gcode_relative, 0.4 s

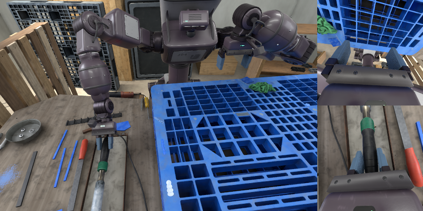R 766 -465 33, 77 1 -63, 0 -100 -1, 34. L 631 80 312, 0 0 -100, 0 -100 0, 94. Camera 1219 -273 627, -76 7 -65, 10 99 -2

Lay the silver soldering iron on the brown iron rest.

T1 G91 G1 X-0.7 Y-0.5 Z-6.8 A-0.3 B-0.5 C0.0 S0.0
T2 G91 G1 X0.0 Y-0.2 Z0.0
